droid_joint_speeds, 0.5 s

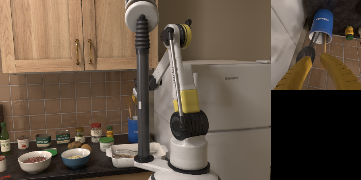R joints -57 15 131 -23 41 6, 444 513 299, 63 50 -60, -76 57 -32, 23. Torso joints 230. Camera -989 -427 625, 82 55 -15, 56 -83 -2

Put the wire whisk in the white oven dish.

[-0.15, 0.09, -0.03, -0.19, 0.25, -0.45, 0.80, 0.000]
